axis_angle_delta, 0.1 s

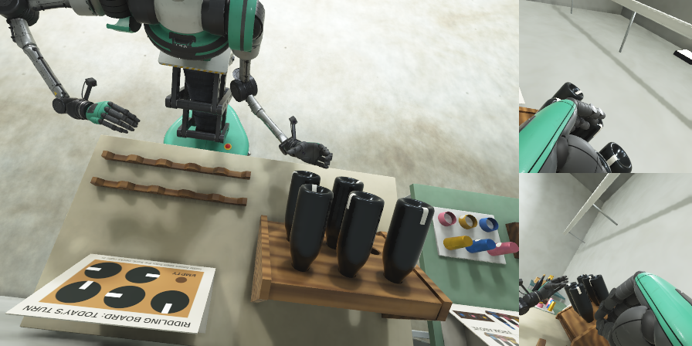R 418 -104 215, 9 88 -47, 21 45 87, 0, tips 15 45 122, 21 55 125, 4 49 125, -12 51 122, -28 53 110. L 470 462 263, 64 -33 70, -11 -93 -34, 96, tips 15 10 124, 21 -105 124, 4 -105 125, -13 -105 122, -28 -103 103. Base. Camera 857 282 950, -40 5 -92, -11 99 10

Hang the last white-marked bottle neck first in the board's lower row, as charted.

right position: 0.0 0.0 0.0; gripper: 0.0; thumb: -0.1 0.0 0.0; index: 0.0 -0.2 -0.1; middle: 0.0 0.1 0.0; ring: 0.0 0.1 0.0; little: 0.0 0.0 0.0
left position: -4.3 0.0 1.1; rotation: 0.96 -0.15 0.23 10.9; thumb: 0.0 0.0 0.0; index: 0.0 0.0 0.0; middle: 0.0 0.0 0.0; ring: 0.0 0.0 0.0; little: 0.0 0.1 0.1
base: 0.0 0.0 0.0
